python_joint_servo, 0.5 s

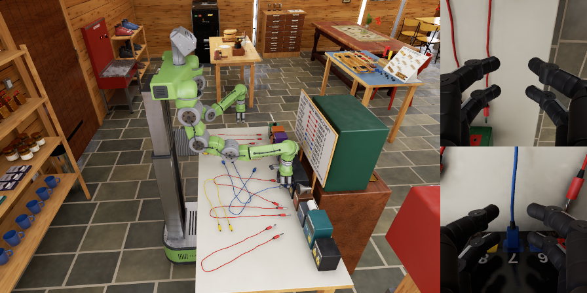R joints 6 11 45 44 134 128 37, 572 -255 857, -3 -1 -100, 0 100 -1, 29, tips 18 -23 146, 18 22 147, -18 24 147, -18 -24 147. L joints 34 -21 67 66 61 -149 -63, 399 412 903, 0 0 -100, 0 100 0, 30, tips 18 23 147, 18 -23 147, -18 -23 147, -18 23 147. Torso joints 728. Base. Camera 186 -1363 1918, 2 82 -57, 100 -5 -3
right.servo_j([0.113, 0.197, 0.791, 0.777, 2.331, 2.240, 0.653])
right.gripper.move(0.029)
right.move_thumb(0.018, -0.023, 0.146)
right.move_index(0.018, 0.022, 0.147)
right.move_middle(-0.018, 0.024, 0.147)
right.move_ring(-0.018, -0.024, 0.147)
left.servo_j([0.593, -0.359, 1.177, 1.158, 1.069, -2.608, -1.093])
left.gripper.move(0.030)
left.move_thumb(0.018, 0.023, 0.147)
left.move_index(0.018, -0.023, 0.147)
left.move_middle(-0.018, -0.023, 0.147)
left.move_ring(-0.018, 0.023, 0.147)
torso.move(0.728)
base.move(0.000, 0.000, 0.000)

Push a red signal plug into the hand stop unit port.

right.servo_j([-0.025, -0.007, 0.948, 0.897, 2.219, 2.439, 0.840])
right.gripper.move(0.030)
right.move_index(0.018, 0.023, 0.147)
right.move_middle(-0.018, 0.023, 0.146)
right.move_ring(-0.018, -0.023, 0.147)
left.servo_j([0.592, -0.342, 1.138, 1.183, 1.075, -2.615, -1.085])
torso.move(0.731)
